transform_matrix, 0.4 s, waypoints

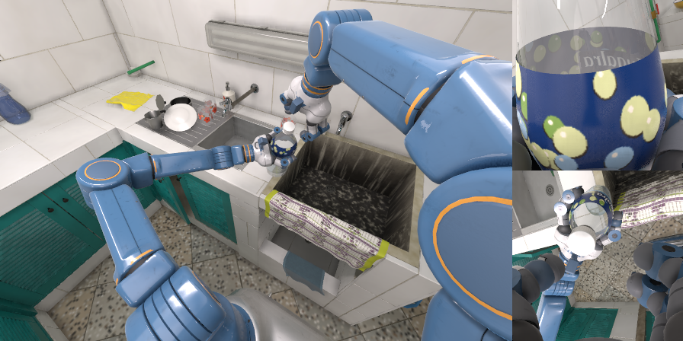R 485 177 1294, 32 27 -91, -30 -88 -37, 53, tips 0 -38 112, 15 37 113, -15 37 113. L 553 225 1133, 68 -73 3, -67 -64 -38, 63, tips 0 43 115, 14 -43 117, -16 -42 117. Camera 49 41 1579, 59 35 -73, 52 -86 0
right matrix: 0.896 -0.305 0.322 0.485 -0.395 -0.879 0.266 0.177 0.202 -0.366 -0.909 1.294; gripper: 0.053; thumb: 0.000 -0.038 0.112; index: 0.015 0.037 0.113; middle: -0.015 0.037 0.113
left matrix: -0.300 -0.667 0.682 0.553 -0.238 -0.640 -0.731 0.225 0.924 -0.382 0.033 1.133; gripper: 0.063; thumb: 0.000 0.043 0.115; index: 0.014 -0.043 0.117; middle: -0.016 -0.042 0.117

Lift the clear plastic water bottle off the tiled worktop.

right matrix: 0.889 -0.328 0.318 0.486 -0.413 -0.875 0.254 0.179 0.195 -0.357 -0.914 1.292; gripper: 0.058; thumb: 0.000 -0.041 0.111; index: 0.015 0.040 0.112; middle: -0.015 0.040 0.112
left matrix: -0.323 -0.678 0.661 0.547 -0.251 -0.612 -0.750 0.217 0.912 -0.408 0.027 1.135; gripper: 0.049; thumb: 0.000 0.027 0.112; index: 0.015 -0.029 0.115; middle: -0.015 -0.029 0.115
